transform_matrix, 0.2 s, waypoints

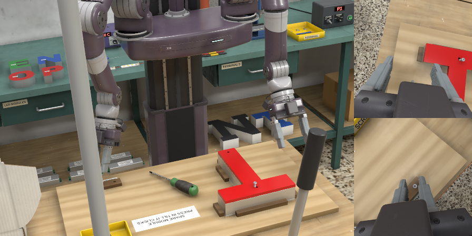R 305 -385 953, 38 -31 -87, -62 -78 1, 24. L 493 176 1022, 57 1 -82, 1 -100 0, 76. Base. Camera 1752 -547 1854, -85 25 -46, 30 95 -5
right matrix: 0.684 -0.624 0.379 0.305 -0.541 -0.782 -0.310 -0.385 0.489 0.007 -0.872 0.953; gripper: 0.024
left matrix: 0.823 0.014 0.568 0.493 0.010 -1.000 0.009 0.176 0.568 -0.002 -0.823 1.022; gripper: 0.076
base: 0.000 0.000 0.000

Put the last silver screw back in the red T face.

right matrix: 0.684 -0.624 0.379 0.304 -0.541 -0.782 -0.310 -0.386 0.489 0.007 -0.872 0.941
left matrix: 0.823 0.014 0.568 0.493 0.010 -1.000 0.010 0.176 0.569 -0.002 -0.823 1.021
